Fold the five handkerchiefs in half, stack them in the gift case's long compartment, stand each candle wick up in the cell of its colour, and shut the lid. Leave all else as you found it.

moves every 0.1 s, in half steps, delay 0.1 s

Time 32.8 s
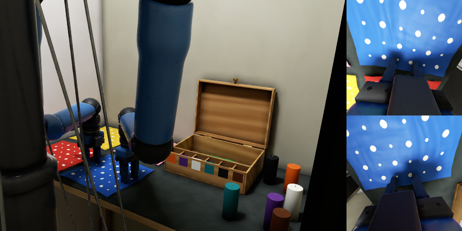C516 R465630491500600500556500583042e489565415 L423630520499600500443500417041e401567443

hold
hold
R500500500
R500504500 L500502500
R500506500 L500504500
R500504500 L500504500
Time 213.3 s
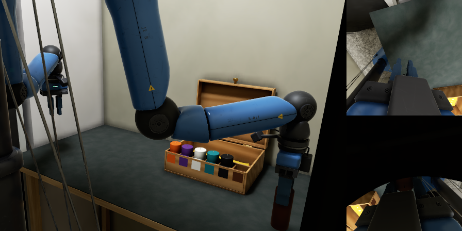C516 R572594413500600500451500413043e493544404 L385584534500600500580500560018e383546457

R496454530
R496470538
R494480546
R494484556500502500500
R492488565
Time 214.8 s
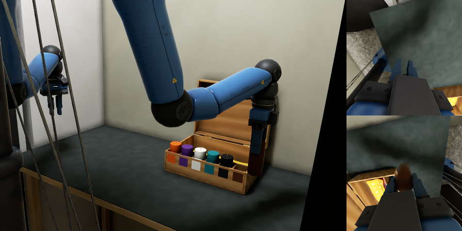C516 R566583460500600500450500414043e500541417 L385584534500600500580500560018e383546457

R493500561
R493500561
R493500561
R492508555
R493514551
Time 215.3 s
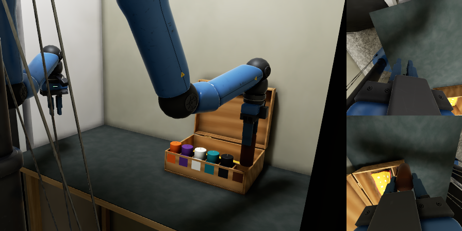C516 R564584477500600500450500414043e504538425 L385584534500600500580500560018e383546457

R495518542
R498518529
R497510513
R499502502
hold
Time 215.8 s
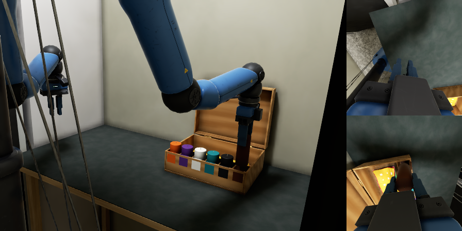C516 R563588485500600500450500414043e506536430 L385584534500600500580500560018e383546457

hold
R500498500
R500502500
R498506499
R498508499
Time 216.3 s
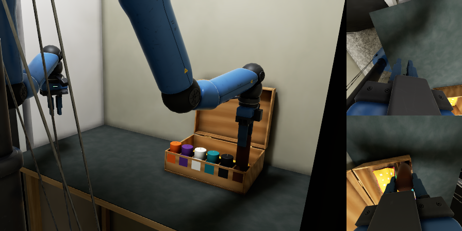C516 R563589485500600500450500414043e505536430 L385584534500600500580500560018e383546457

R500508500
R500508500
R498508499
R498508499
R500510500
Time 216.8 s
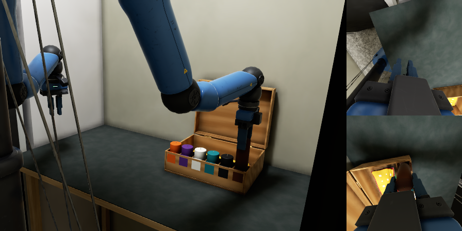C516 R563592485500600500450500414043e505536430 L385584534500600500580500560018e383546457

R500510500
R500508500
R500508500
R500510500
R500510500
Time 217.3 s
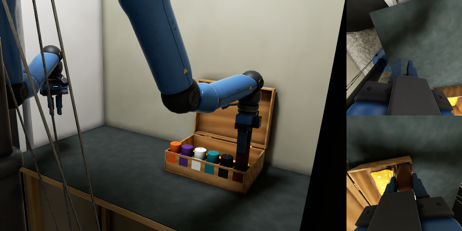C516 R563595485500600500450500414043e505536430 L385584534500600500580500560018e383546457

R498510499
R498508499
R500510500
R500510500
R500508500
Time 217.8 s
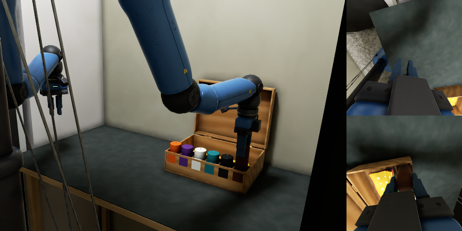C516 R563598485500600500450500414043e505536430 L385584534500600500580500560018e383546457

R500508500
R500510500
R498510499
R498510499
R500510500
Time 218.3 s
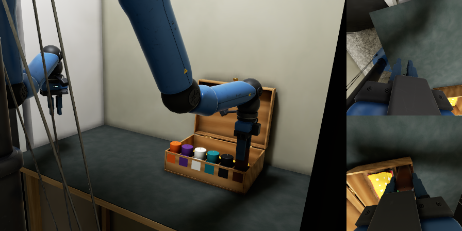C516 R563601485500600500450500414043e505536430 L385584534500600500580500560018e383546457

R500508500
R500508500
R500510500
R500510500
R498510499
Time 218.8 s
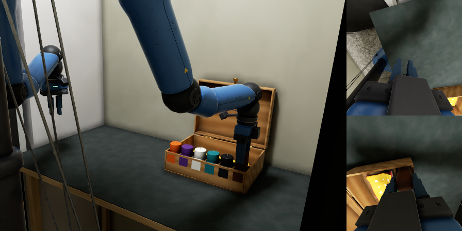C516 R563604485500600500450500414043e506536430 L385584534500600500580500560018e383546457

R498510499
R500510500
R500508500
R500508500
R498510499
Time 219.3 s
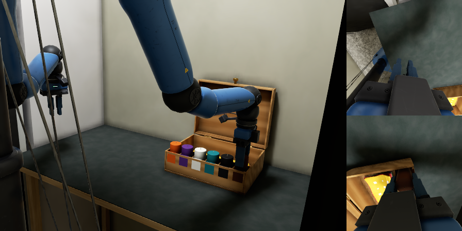C516 R563607485500600500450500414043e506536430 L385584534500600500580500560018e383546457

R500510500
R500510500
R500508500
hold
hold
